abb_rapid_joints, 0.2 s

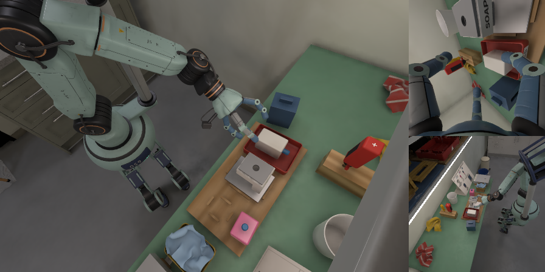R joints -58 4 121 -90 39 -26, 389 360 188, 77 19 -61, -60 55 -58, 99, tips 0 -58 147, 50 29 146, -50 29 146. Torso joints 156. Base. Camera 576 101 722, -44 22 -87, 63 77 -12
MoveAbsJ [-57.6,4.2,121.0,-89.7,39.3,-26.3], vmax, fine, tool0;
g_MoveTo 99.2;
Set_thumb [0.0,-58.2,146.5];
Set_index [49.6,28.9,146.3];
Set_middle [-49.5,28.7,146.3];
Set_torso [156.3];
Set_base [0.0,0.0,0.0];

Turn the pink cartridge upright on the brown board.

MoveAbsJ [-53.6,0.1,121.4,-81.8,35.4,-19.8], vmax, fine, tool0;
g_MoveTo 99.3;
Set_thumb [0.0,-57.5,146.3];
Set_index [49.9,29.1,146.2];
Set_middle [-49.9,28.8,146.2];
